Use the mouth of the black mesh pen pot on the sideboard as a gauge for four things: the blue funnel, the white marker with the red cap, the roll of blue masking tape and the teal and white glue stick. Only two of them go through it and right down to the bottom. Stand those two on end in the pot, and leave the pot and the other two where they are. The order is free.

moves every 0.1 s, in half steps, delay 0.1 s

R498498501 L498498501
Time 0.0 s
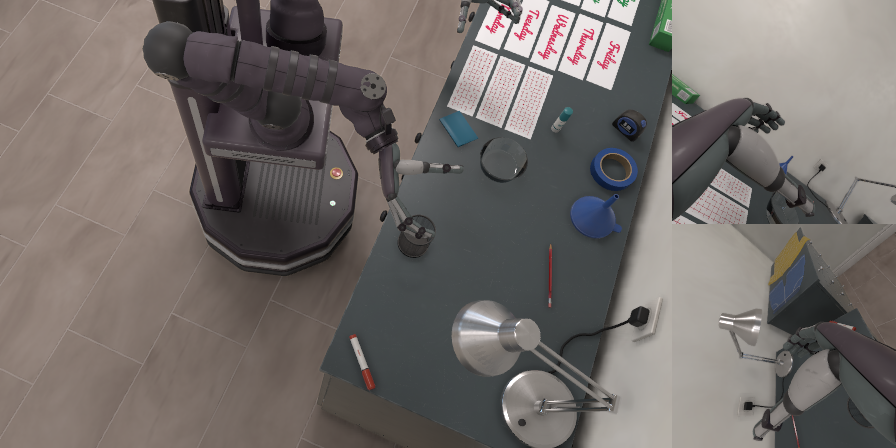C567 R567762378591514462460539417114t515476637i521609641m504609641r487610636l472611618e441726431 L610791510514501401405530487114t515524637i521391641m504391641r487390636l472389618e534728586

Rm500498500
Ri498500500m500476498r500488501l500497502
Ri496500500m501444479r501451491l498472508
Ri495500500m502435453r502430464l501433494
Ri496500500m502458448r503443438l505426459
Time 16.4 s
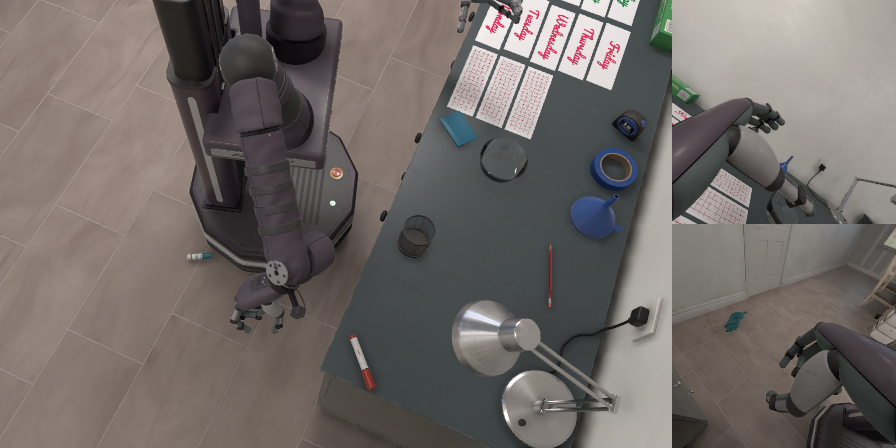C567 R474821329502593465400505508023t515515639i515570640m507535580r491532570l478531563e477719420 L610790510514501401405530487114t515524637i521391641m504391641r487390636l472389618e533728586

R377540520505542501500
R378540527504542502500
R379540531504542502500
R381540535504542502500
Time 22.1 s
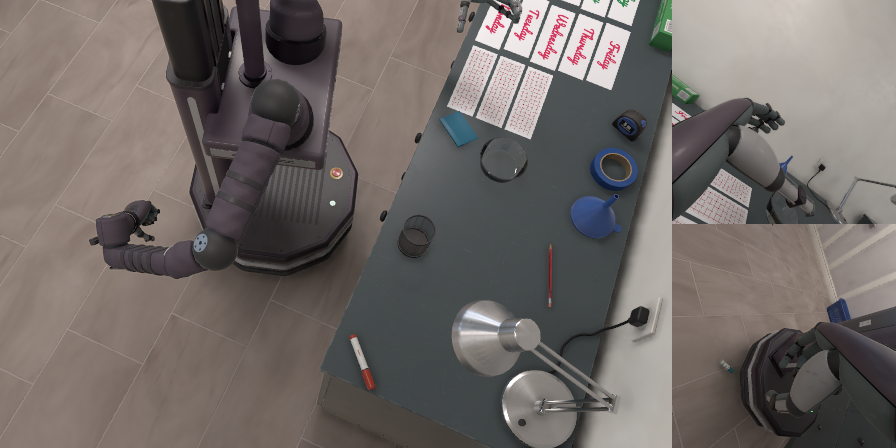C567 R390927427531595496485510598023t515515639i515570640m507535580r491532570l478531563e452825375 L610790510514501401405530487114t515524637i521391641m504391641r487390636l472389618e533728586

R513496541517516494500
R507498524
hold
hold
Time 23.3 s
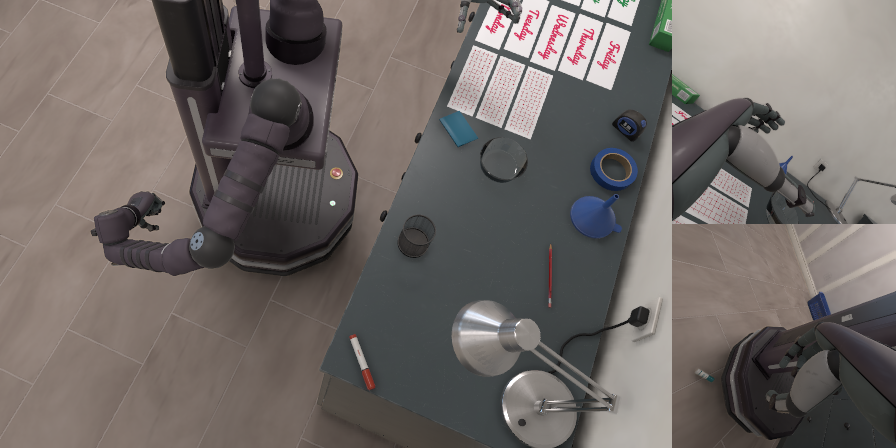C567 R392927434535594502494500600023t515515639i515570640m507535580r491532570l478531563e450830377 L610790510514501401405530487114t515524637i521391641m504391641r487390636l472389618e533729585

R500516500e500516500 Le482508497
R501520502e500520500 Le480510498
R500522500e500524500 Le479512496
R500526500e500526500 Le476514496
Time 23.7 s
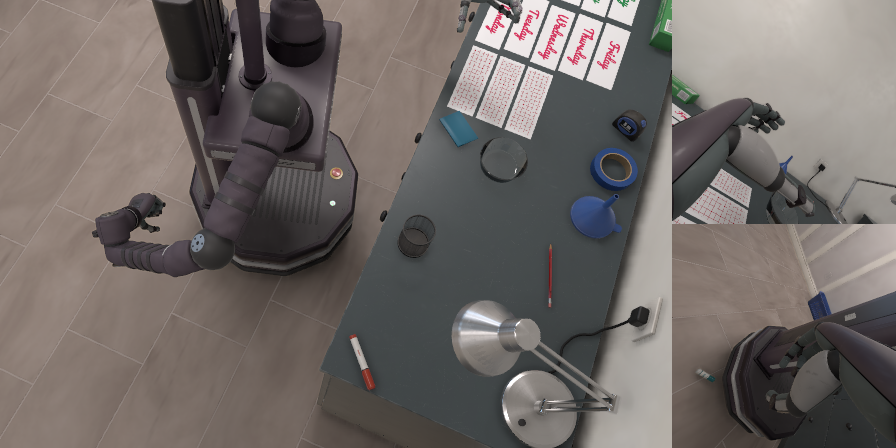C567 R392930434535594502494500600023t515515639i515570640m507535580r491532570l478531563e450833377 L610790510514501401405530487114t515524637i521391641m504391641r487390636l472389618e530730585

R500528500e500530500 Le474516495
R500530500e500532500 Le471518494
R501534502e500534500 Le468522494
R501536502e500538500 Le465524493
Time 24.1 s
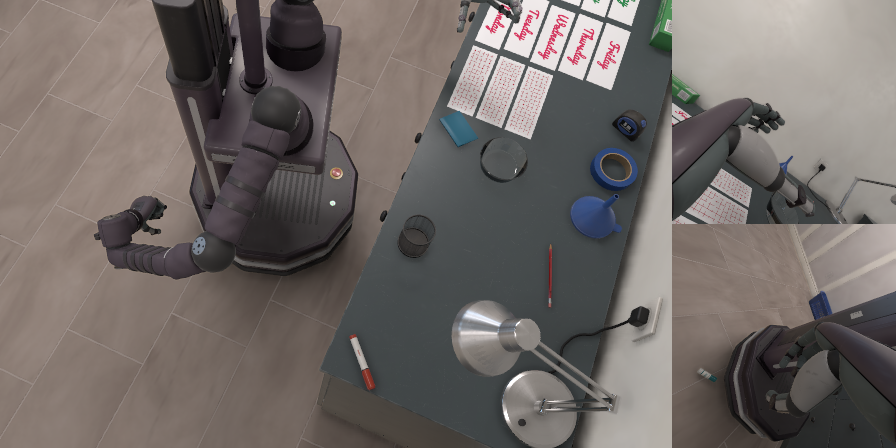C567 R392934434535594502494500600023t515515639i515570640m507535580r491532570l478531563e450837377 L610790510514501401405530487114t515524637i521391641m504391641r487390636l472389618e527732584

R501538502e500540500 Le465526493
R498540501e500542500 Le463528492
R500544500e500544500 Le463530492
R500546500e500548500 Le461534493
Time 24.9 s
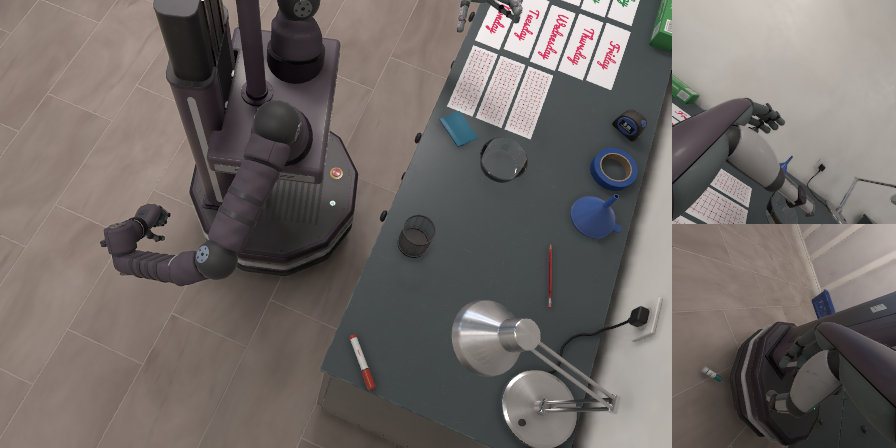C567 R392950434535594502494500600023t515515639i515570640m507535580r491532570l478531563e450854377 L610790510514501401405530487114t515524637i521391641m504391641r487390636l472389618e513744581

R501554502e500554500 Le461544493
R500556500e500556500 Le463546492
R500556500e500556500 Le464546494
R500558500e499558503 Le465548493
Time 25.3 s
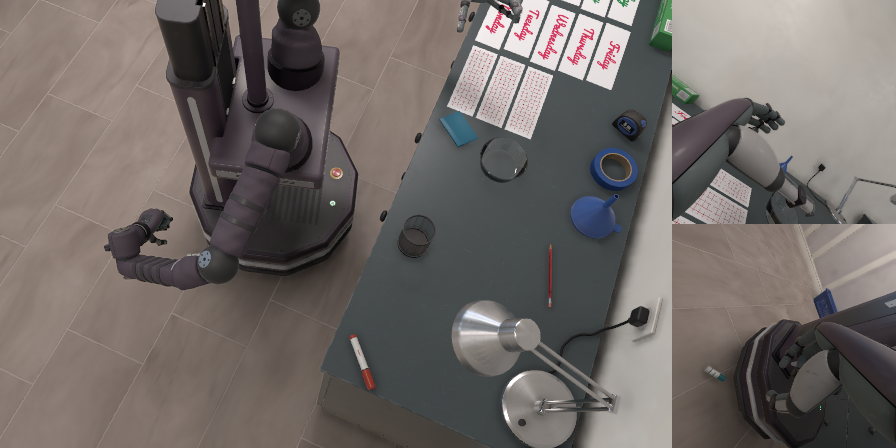C567 R392958435535594502494500600023t515515639i515570640m507535580r491532570l478531563e450861377 L610790510514501401405530487114t515524637i521391641m504391641r487390636l472389618e508749581

R500560500e499558503 Le468548494
R500558500e498556501 Le468548494
R500556500e500556500 Le471550494
R501554502e500554500 Le471552494
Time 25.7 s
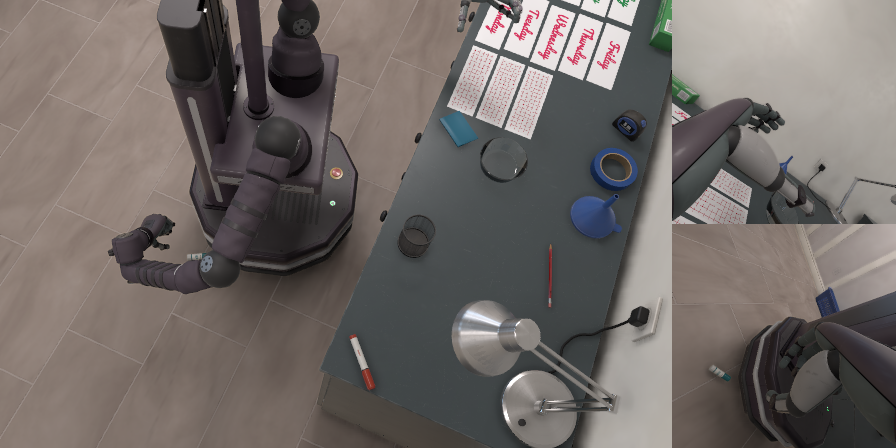C567 R392969434535594502494500600023t515515639i515570640m507535580r491532570l478531563e450872378 L610790510514501401405530487114t515524637i521391641m504391641r487390636l472389618e501759579

R500556500e500556500 Le474552495
R500554500e500554500 Le474552495
R500554500e500554500 Le476552496
R501552502e500554500 Le479552496
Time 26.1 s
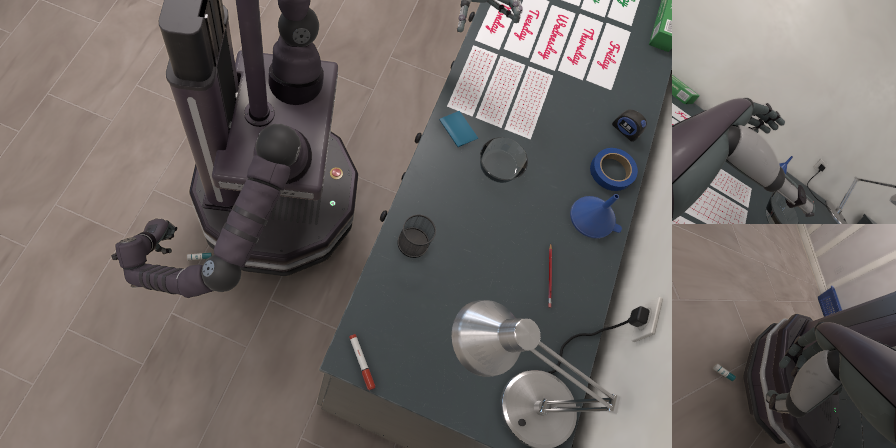C567 R392979434535594502494500600023t515515639i515570640m507535580r491532570l478531563e449882378 L610790510514501401405530487114t515524637i521391641m504391641r487390636l472389618e497768578

R501552502e502552499 Le479552496
R501552502e502554499 Le482552497
R500552500e500554500 Le482552497
R500550500e502552499 Le485552498
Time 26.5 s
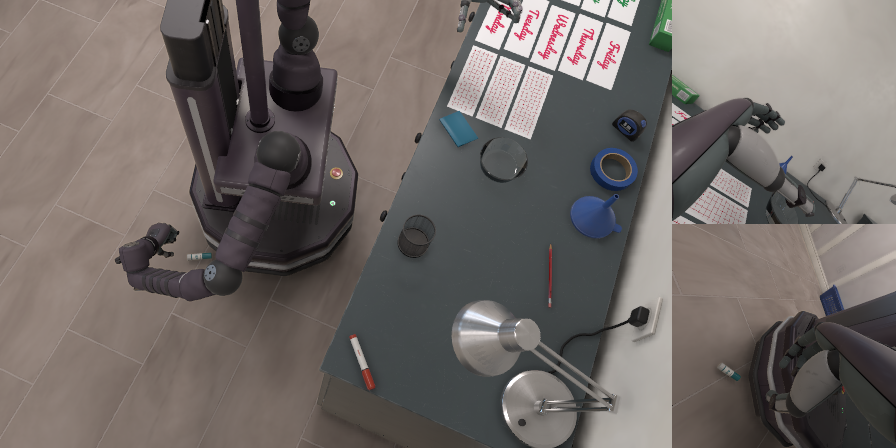C567 R392988435535594502494500600023t515515639i515570640m507535580r491532570l478531563e450891378 L610790510514501401405530487114t515524637i521391641m504391641r487390636l472389618e494777578

R500550500e500552500 Le486552497
R500552500e500552500 Le487552498
R500552500e500552500 Le489552497
R500550500e500552500 Le490552499
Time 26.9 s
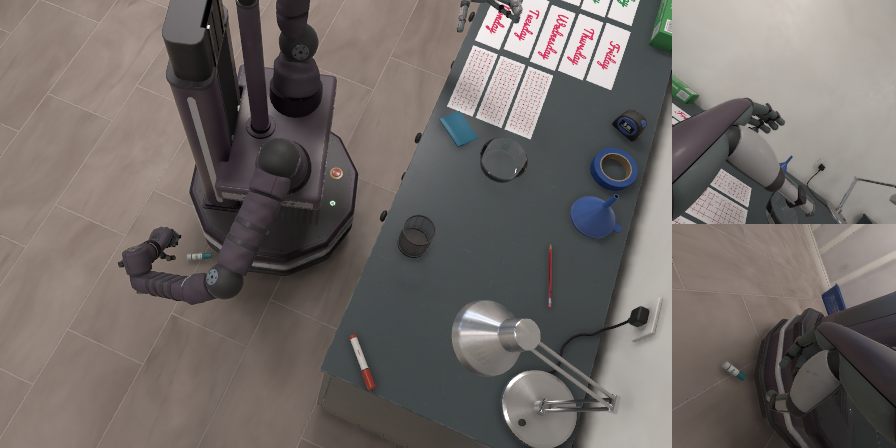C567 R392995435535594502494500600023t515515639i515570640m507535580r491532570l478531563e450897378 L610790510514501401405530487114t515524637i521391641m504391641r487390636l472389618e492783578

R500550500e500552500 Le492552498
R500550500e502552499 Le493552497
R500550500e502552499 Le493552497
R501548502e501550497 Le496552498
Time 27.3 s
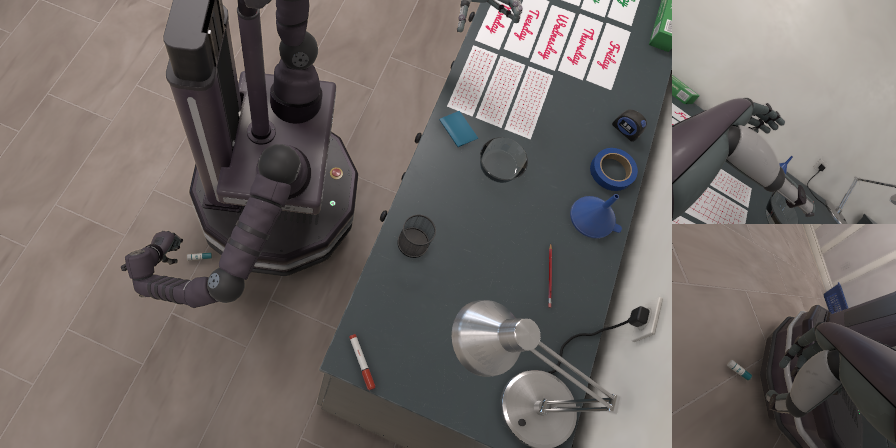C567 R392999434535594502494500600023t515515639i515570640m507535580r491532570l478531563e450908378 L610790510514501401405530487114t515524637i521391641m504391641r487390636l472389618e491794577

R501546502e501548497 Le496552498
R500544500e501546497 Le498552497
R500542500e502546496 Le499552498
R500538500e501544497 Le501546497
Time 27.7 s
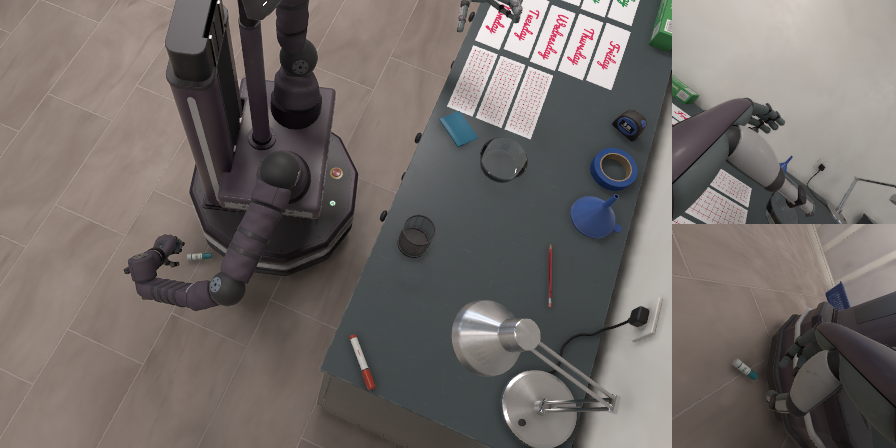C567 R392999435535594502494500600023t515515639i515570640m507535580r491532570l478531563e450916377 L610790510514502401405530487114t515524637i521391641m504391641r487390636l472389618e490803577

R500536500e502540499 Le501540497
R500534500e500536500 L501502502e501536497
R500532500e500532500 Le502532499
R500528500e500530500 Le502530499
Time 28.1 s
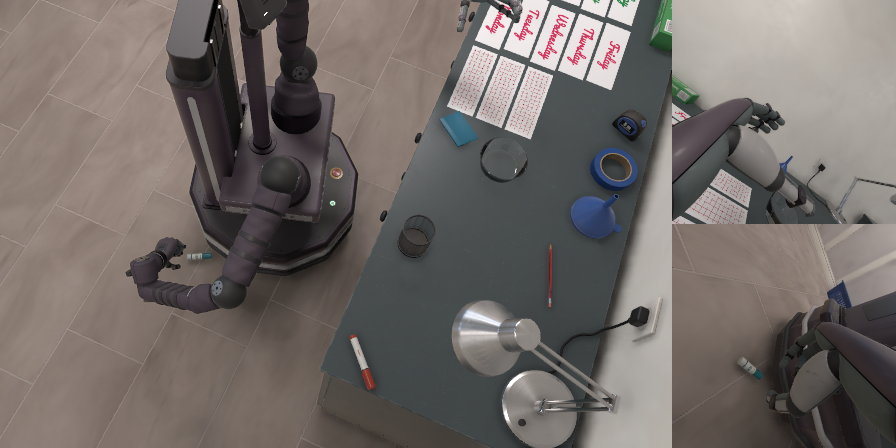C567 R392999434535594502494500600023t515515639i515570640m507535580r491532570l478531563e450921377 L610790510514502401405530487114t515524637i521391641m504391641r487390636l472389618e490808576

R500526500e500526500 Le502526499
R500522500e500524500 Le502522499
R501520502e500520500 Le502520499
R501516502e500518500
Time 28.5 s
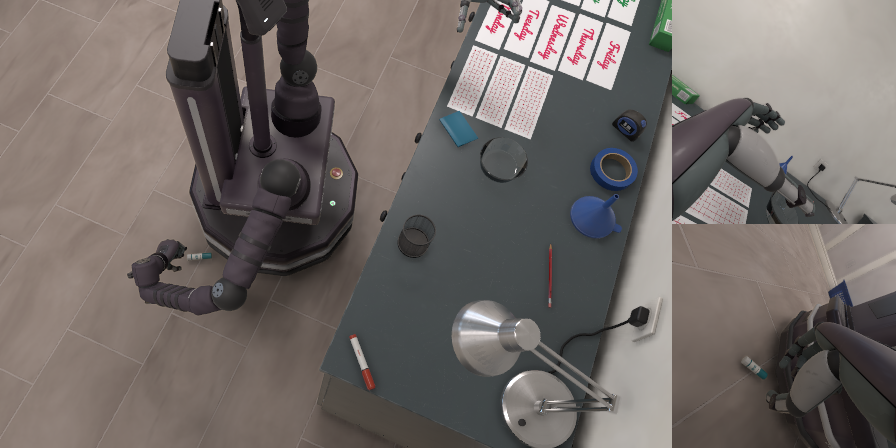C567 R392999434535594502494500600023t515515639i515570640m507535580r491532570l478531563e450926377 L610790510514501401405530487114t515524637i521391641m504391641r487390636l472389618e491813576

R501514502
R500510500
R500508500e500508500 Le502508499
hold
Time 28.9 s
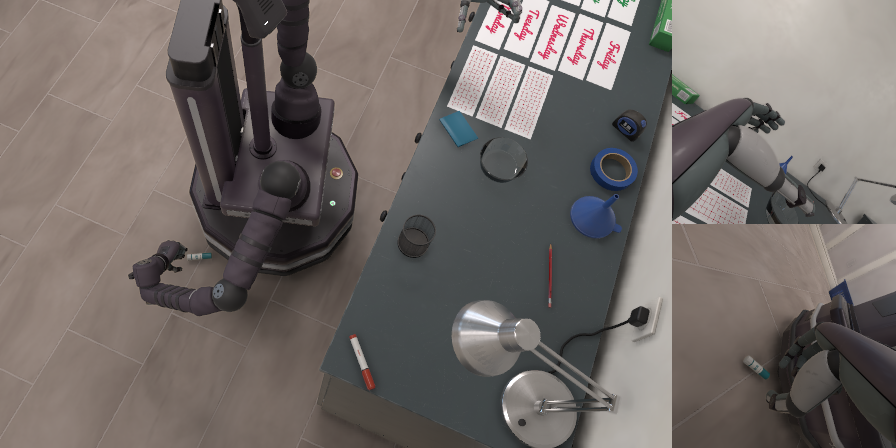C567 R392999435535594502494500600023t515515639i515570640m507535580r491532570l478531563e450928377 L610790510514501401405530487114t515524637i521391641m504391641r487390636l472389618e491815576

hold
hold
hold
R501510509
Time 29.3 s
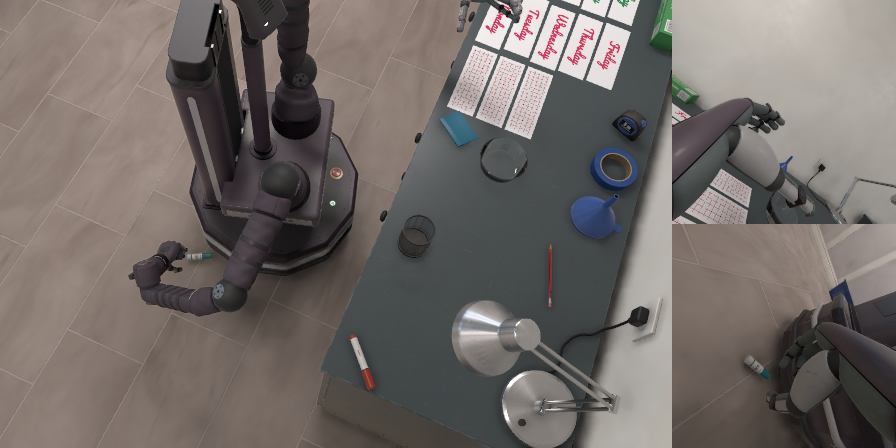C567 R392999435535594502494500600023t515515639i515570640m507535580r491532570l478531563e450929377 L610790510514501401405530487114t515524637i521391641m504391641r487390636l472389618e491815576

R503522521501500497500
R507542538501498495500
R511558549501498490500
R515576559502496487500
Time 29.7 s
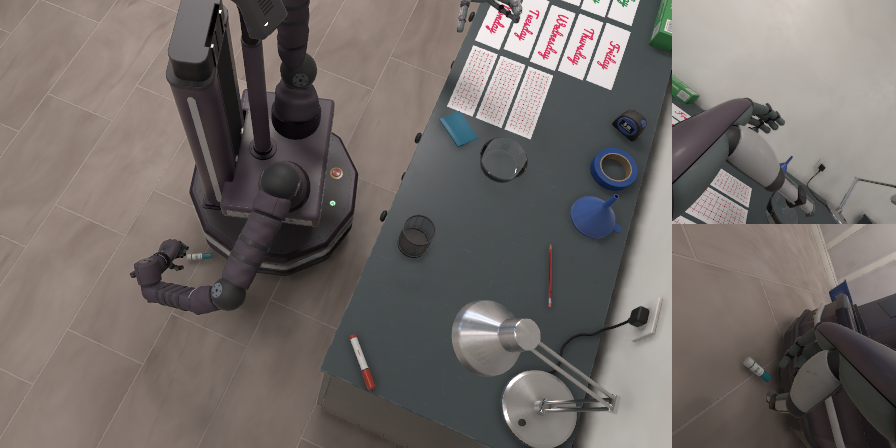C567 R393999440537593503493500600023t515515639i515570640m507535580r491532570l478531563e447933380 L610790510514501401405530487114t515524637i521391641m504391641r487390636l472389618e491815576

R518588564502496487500
R521590558502496487500
R519582547500498488500
R516566530499498491500
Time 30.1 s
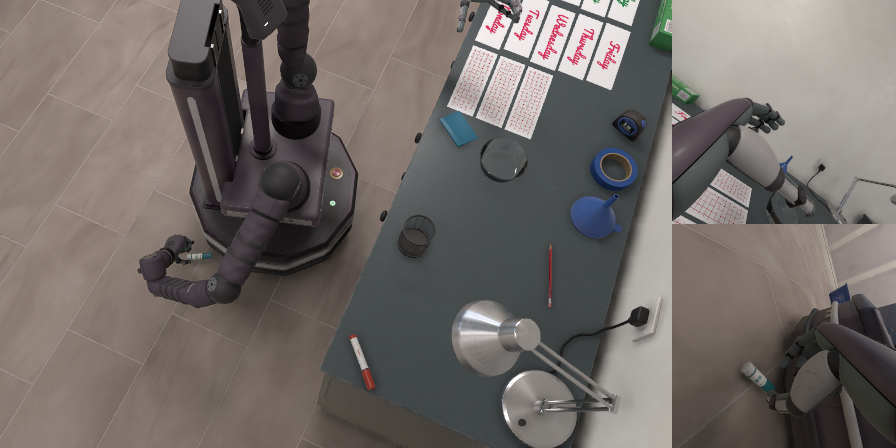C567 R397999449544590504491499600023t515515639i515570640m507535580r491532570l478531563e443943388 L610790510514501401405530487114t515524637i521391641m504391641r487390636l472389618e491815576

R513548518
R510530508
R505518504
hold
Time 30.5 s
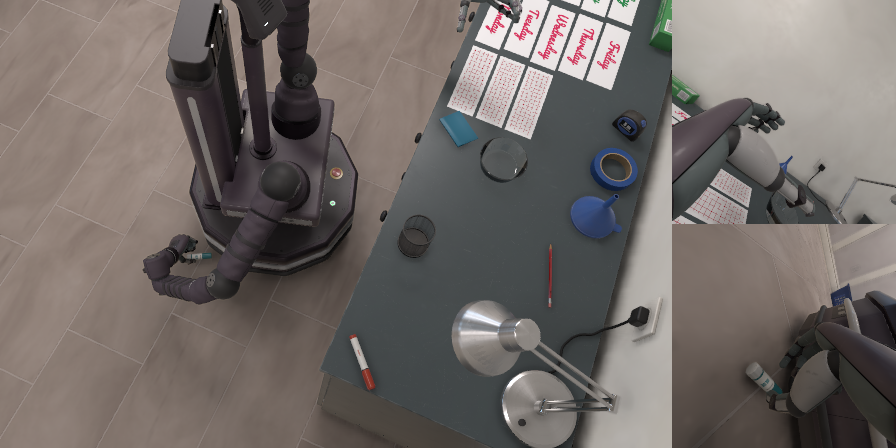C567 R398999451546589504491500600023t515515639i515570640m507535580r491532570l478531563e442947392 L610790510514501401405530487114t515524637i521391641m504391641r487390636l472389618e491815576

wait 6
R502498499
hold
hold
R500500500
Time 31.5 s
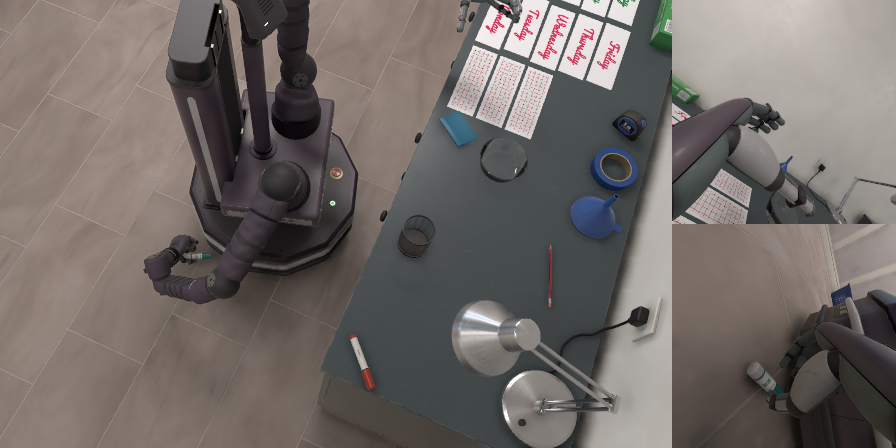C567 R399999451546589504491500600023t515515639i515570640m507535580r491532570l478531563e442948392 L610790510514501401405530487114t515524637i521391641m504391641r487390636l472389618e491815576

hold
hold
R503510501t500502500i500498500
R506520499t500506500i501493499m500500498r500500498l500501498
R512532500502498499500t500502500i500498500m499500500r500500499l500500499
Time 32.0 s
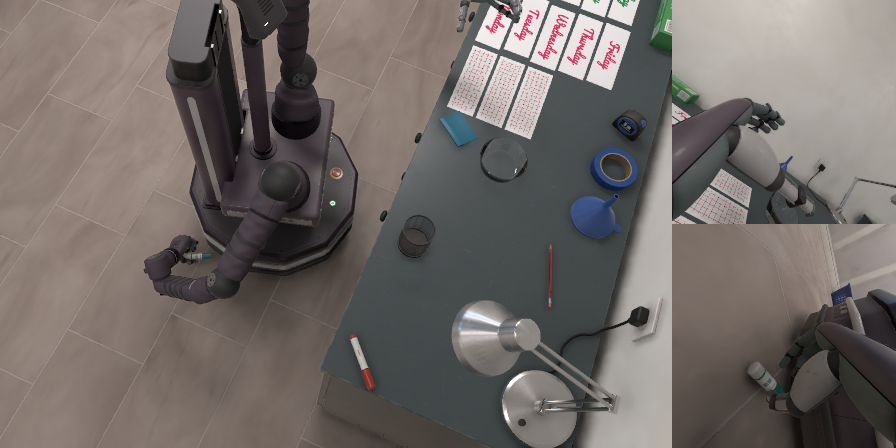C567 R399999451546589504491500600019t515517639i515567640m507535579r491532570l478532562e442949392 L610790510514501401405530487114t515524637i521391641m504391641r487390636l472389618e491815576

R512534500t500507499i500494498m500500498r500500498l500500498
R512534500t500499500i500502500m500500501r500500501l500500501
R510528501499500498500i500502501
R507520500
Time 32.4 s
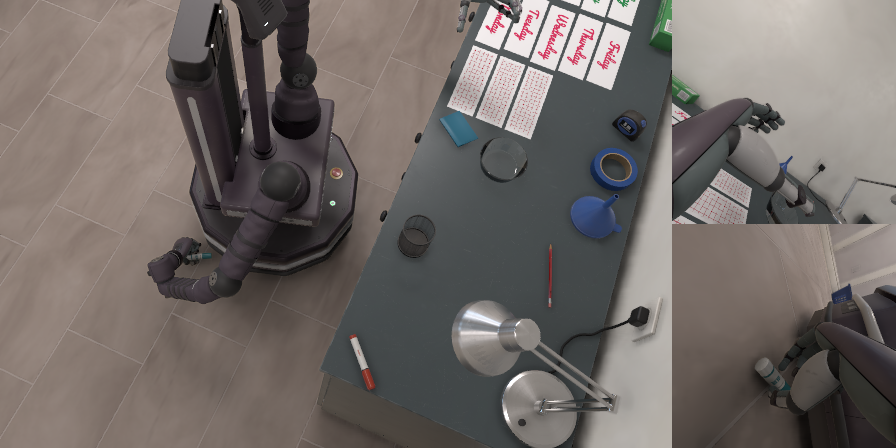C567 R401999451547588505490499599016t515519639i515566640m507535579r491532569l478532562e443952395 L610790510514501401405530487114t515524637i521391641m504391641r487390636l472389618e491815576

hold
hold
R500502500
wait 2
Rt500505500i500495500
hold
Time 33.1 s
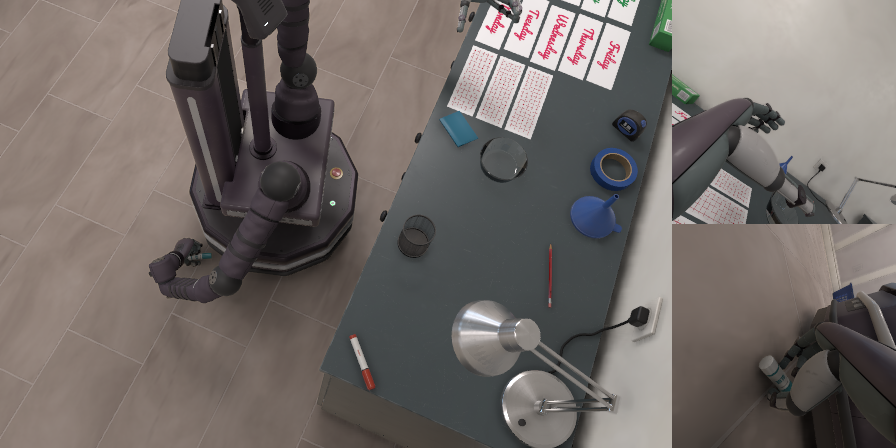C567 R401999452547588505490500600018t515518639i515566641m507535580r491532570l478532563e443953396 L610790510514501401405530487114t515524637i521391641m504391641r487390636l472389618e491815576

Ri500494500
Rt500504500i500494499
Rt500504500i500493499
Ri500494500
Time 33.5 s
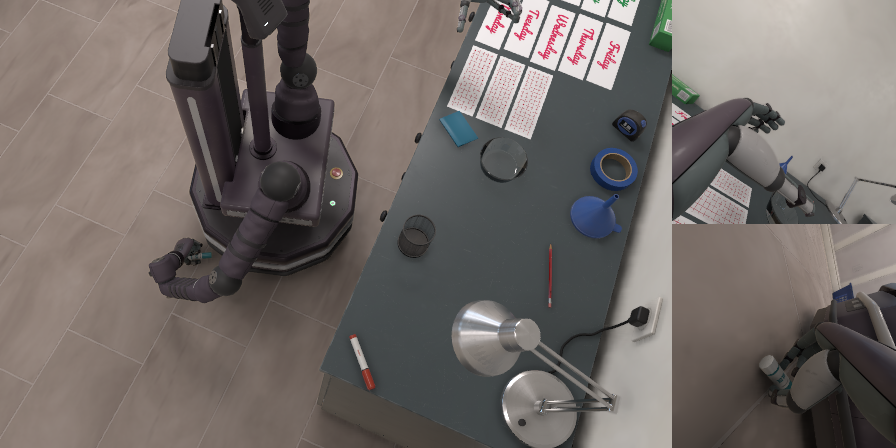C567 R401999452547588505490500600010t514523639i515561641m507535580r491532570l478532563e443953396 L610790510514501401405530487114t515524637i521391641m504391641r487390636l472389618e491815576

Rt501500500i501498500
Rt501505499i501495498m500500499l500500499
Rt502511498i502489496m500500496r500501497l500500497
Rt502516496i502485494r500500496
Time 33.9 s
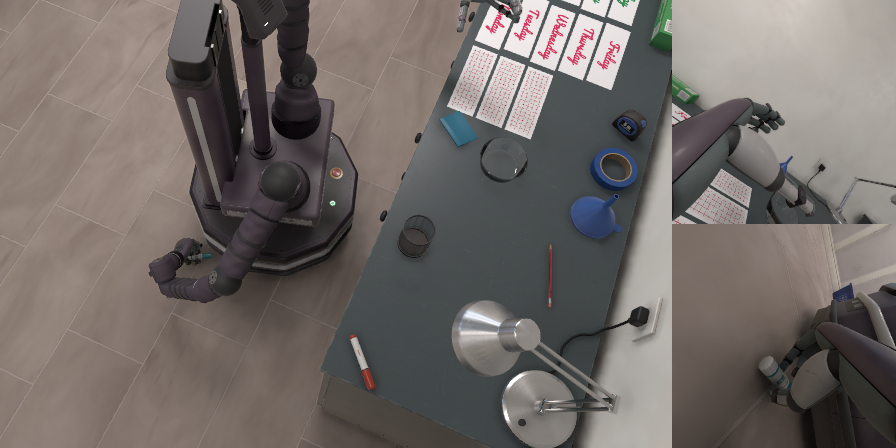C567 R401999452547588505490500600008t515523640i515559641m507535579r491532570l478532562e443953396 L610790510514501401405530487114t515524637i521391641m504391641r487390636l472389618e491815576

Rm500500496r500500496l500501497
Rt502517496m500500496r500501496l500501497
Rt502516496m500500496l500501497
Ri501486495m500500496r500501497l500501497
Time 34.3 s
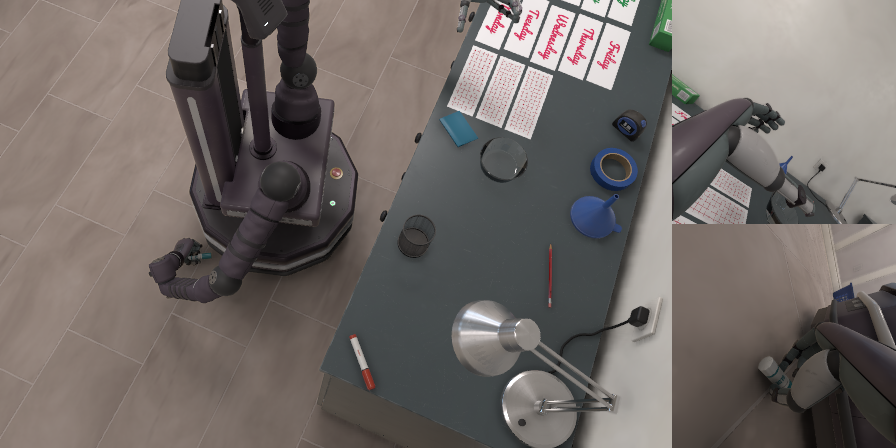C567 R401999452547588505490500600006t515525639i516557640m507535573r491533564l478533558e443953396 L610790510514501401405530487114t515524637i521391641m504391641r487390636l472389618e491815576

Rm500500496r500501497l500501497
hold
Rm500501497r500501497l500501497
R500494500
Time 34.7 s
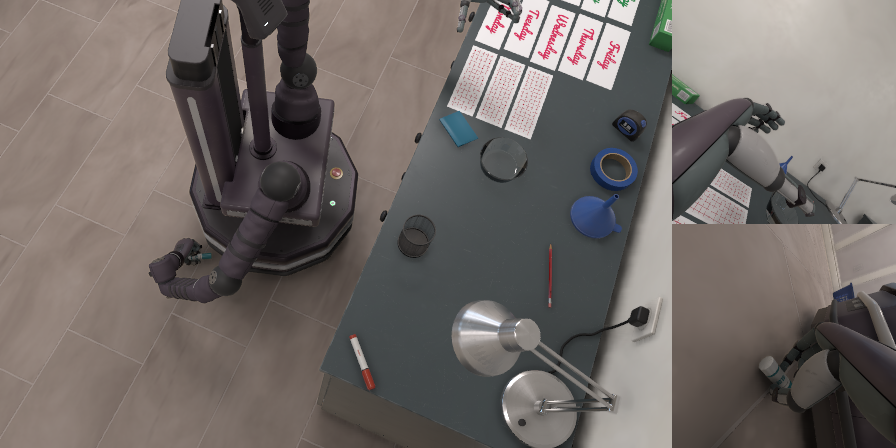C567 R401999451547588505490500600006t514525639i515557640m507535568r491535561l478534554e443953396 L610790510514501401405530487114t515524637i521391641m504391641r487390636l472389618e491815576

R500484500m500502498r500501498l499501498
R497468495t501513497i502488495r500502498
R491448489t501508499i502492498m500502499e510474473
R485428479t501506499i501494498m500501500e509460464
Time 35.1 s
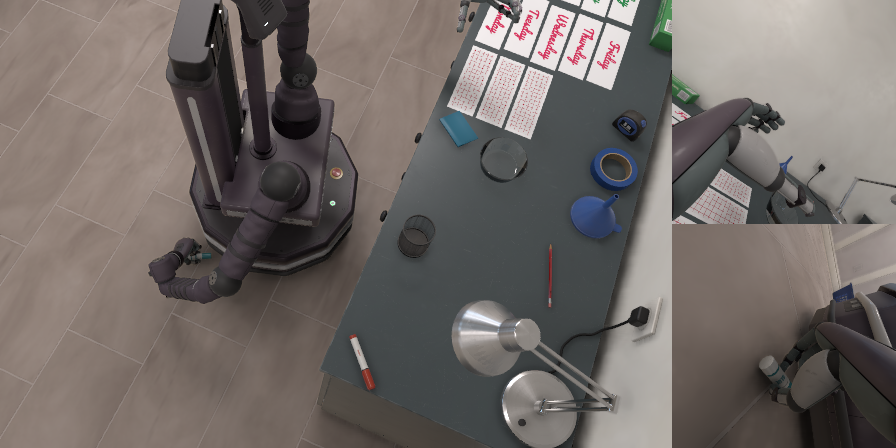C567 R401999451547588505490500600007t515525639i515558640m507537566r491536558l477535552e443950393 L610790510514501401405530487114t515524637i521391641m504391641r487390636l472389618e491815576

R479408468t501507499r500499501l500500501
R473396455500498500500m500499501
R470388443
R469392437t500508498i501492497
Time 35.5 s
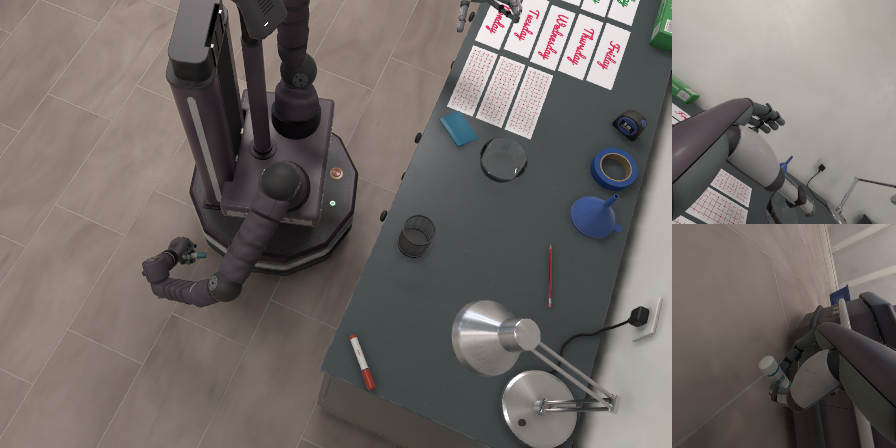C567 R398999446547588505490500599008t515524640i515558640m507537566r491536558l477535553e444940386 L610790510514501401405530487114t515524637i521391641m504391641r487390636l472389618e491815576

R471402436t500507499i501493498
R477420446t500509498i501492497m500501499
R481440458t500507498i501494498l500500499
R488460472
